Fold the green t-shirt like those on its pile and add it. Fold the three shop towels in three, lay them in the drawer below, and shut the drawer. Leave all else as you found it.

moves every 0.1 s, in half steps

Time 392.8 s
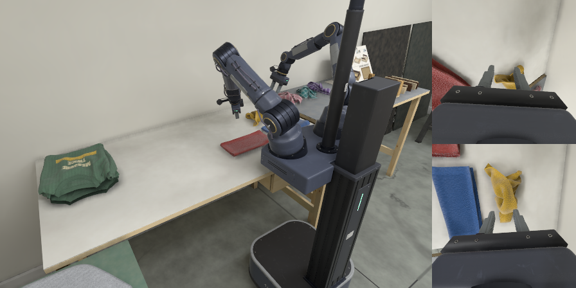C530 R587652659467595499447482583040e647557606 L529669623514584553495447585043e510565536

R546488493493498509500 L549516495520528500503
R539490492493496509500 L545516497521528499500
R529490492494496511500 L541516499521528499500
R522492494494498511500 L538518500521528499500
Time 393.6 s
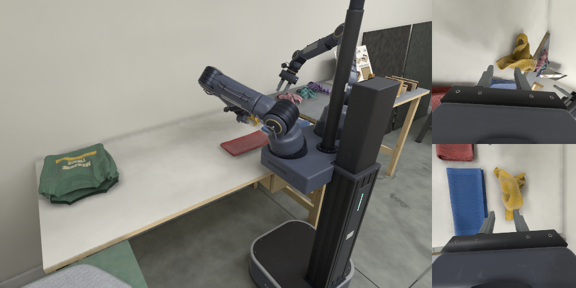C530 R597649658456589490447482583040e659558605 L546678625539565565527424560046e494588534

R500498497 L524518508516520499500
L520522510513516500500
L513524513510512500500e478594486
L512524514508510499500
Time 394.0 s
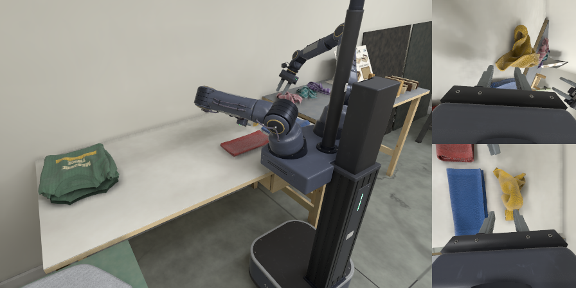C530 R597649658456589490447482583040e659558605 L550683628547559566533419549046e487607530

L509524515507508498500
L504516508
L502506501502502501500
hold
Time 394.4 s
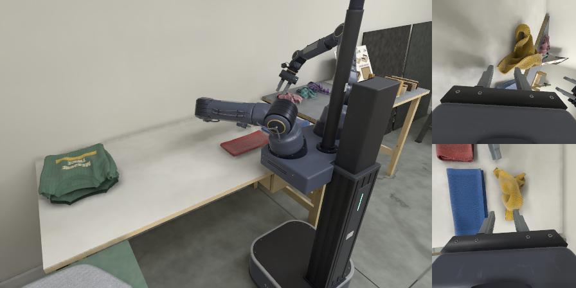C530 R597649658456589490447482583040e659558605 L551686630549558565535418546046e487619529

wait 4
R500498497
hold
hold
L513498513
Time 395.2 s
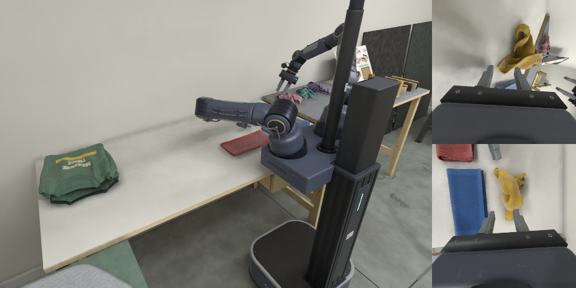C530 R596649657456589490447482583040e659558605 L551686630549558565535418546046e487619529

L525496527
L528496529
L525498527
L523498523
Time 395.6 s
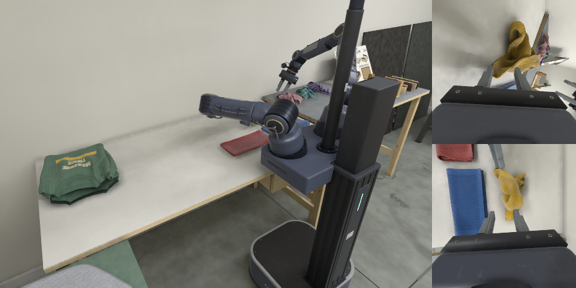C530 R597649658456589490447482583040e659558605 L557685637549558565535418546046e491618536

L520498520
L516498518
L513498515
L511496511
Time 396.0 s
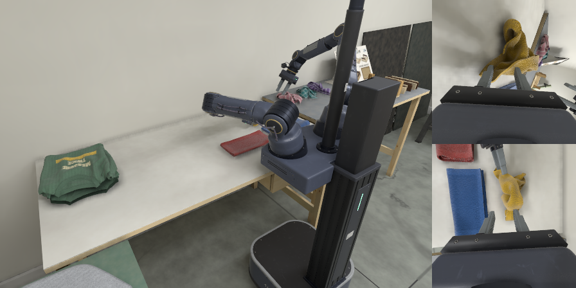C530 R597649658456589490447482583040e659558605 L560685641549558565535418546046e495618541

L508496506
hold
L501498498
hold
L501498498500500500496
hold
L501498498500500500486
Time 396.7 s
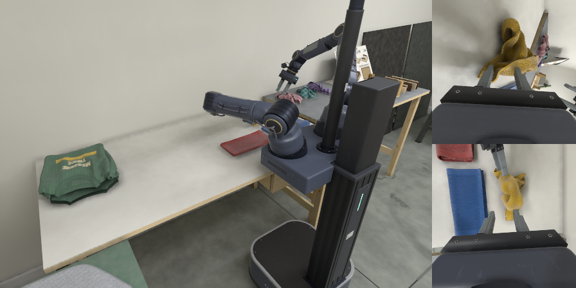C530 R597649658456589490447482583040e659558605 L561685642549558565535418546046e496617542

hold
hold
hold
hold
hold
L500498497
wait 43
L500498497500500500490
hold
L501496498
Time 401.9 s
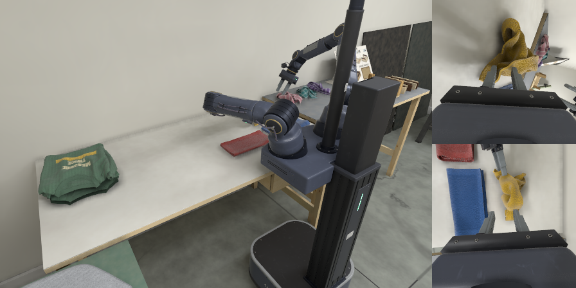C530 R597649658456589490447482583040e659558605 L561685642549558565535418546032e496617542

hold
hold
L500498497501500498497
hold
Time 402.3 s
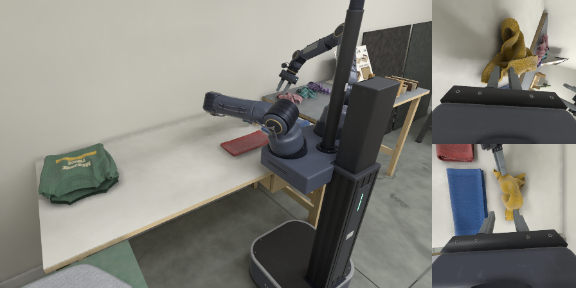C530 R597649658456589490447482583040e659558605 L561685642549557565534418546019e495618542

hold
hold
L500498497500500500490
hold
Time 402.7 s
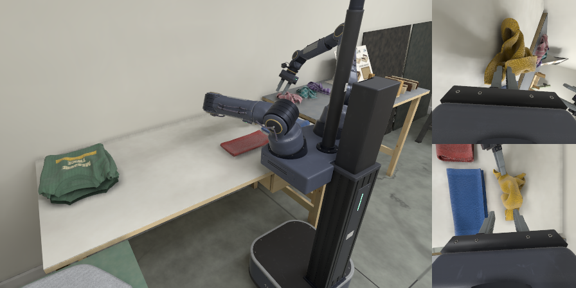C530 R597649658456589490447482583040e659558605 L561685642549557565534418546009e495618542

hold
hold
L501498498500500500495
hold
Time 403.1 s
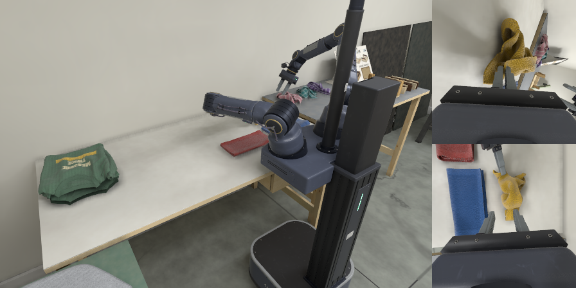C530 R597649658456589490447482583040e659558605 L561685642549557565534418546005e495618542

hold
L500496497
hold
L500498497
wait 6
L501498496
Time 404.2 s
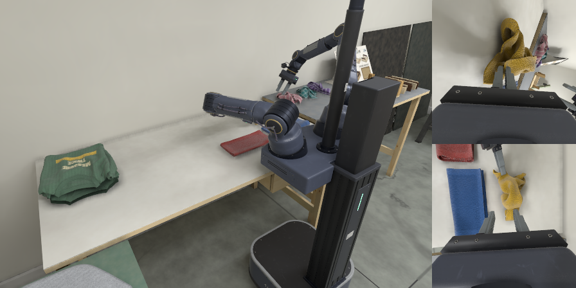C530 R597649658456589490447482583040e659558605 L561685642549557565534418546005e495618542

hold
hold
hold
R504494498499500502500 L500492500502502504500
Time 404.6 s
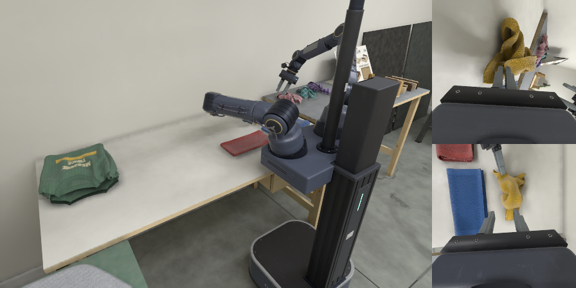C530 R597649658456589490447483583040e659558605 L561684642549557565534418546005e495618542

R507490501496500505500 L503486502502506507500
R509488502497500508500 L506482502502506507500
R509488502497500508500 L506482502502506507500
R510486503495502506500 L503480502501508508500
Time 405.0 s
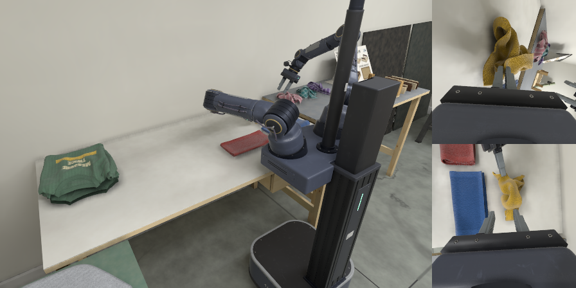C530 R599647659451587488448482583040e662559605 L562681643549559564541419543005e496615543

R510486503495502506500 L503478502503508510500e502500501
R513488503495500509500 L505476504503508510500e502496501
R513486503495500509500 L505476504503510510500e503490505
R512484504494502508500 L503470505504510511500e505490506
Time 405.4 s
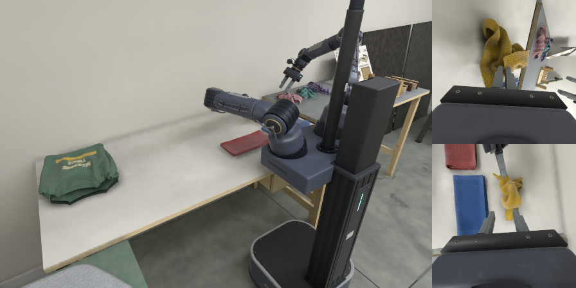C530 R601644660446583484449483585040e664560606 L563676644549561562549422538005e497613544

R510482503495502509500 L502466504504510511500e503484502
R512484501494502511500 L502466501504512511500e503482502
R512484501493502509500 L500464500503512512500e503482502
R510484503491502511500 L500460500503514515500e503486502
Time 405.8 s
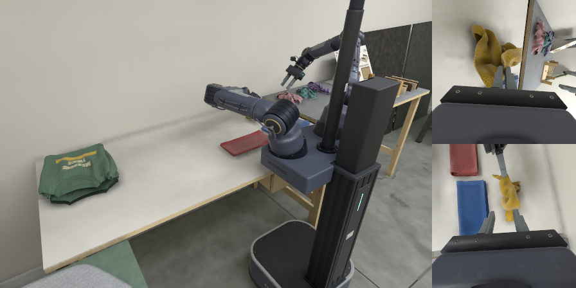C530 R604641661440578481452484586040e667562606 L563669645549564559559426532005e497609544

R509484502493500512500 L497458500506516518500e503486502
R507486501493500512500 L494454501508518519500e505480504
R506484499493502512500 L496448499508520522500
R503484500493502512500 L493444499507522523500
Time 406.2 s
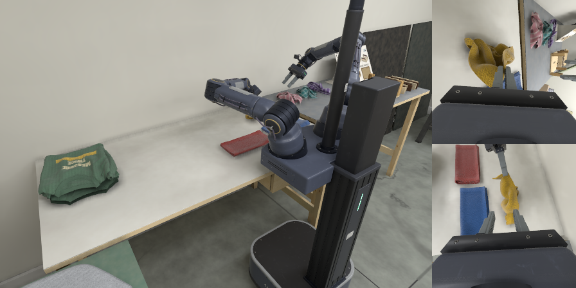C530 R606638662433571478454484588040e670564607 L562658646547569556574435519005e498604544

R501486498493502512500 L491440498507524523500
R500488497493502512500 L490434497509524525500
R498486496493502512500 L490434497509524525500
R498486496491502511500 L490428497508524526500e513468505
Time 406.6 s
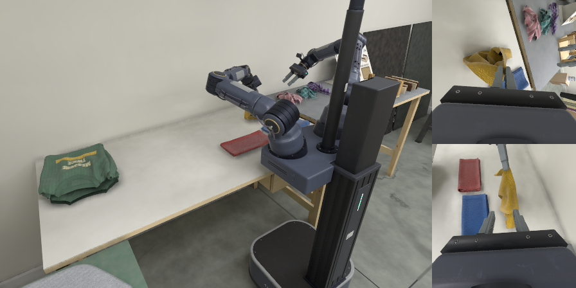C530 R605635662427563475457485589040e672567608 L560644646543574551586449501005e500596545

R498486496490502513500 L487428497508524526500
R497486495492502514500 L487430497509524525500
R497486495492502514500 L485428496509524525500
R495486496492502514500 L485428493508524526500
